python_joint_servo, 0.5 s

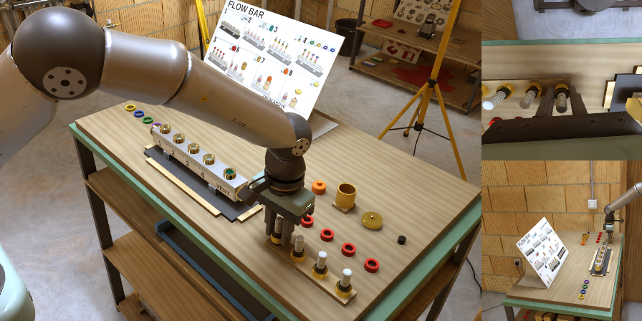R joints 45 42 25 90 -20 52 -18, 545 -269 57, 0 0 -100, -8 100 0, 27. Torso joints 542. Base. Camera 84 -653 668, 55 59 -59, 74 -67 2
arm.servo_j([0.783, 0.728, 0.428, 1.577, -0.355, 0.916, -0.316])
arm.gripper.move(0.027)
torso.move(0.542)
base.move(0.000, 0.000, 0.000)

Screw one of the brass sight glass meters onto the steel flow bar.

arm.servo_j([0.857, 0.609, 0.694, 1.632, -0.432, 1.058, -1.059])
arm.gripper.move(0.000)
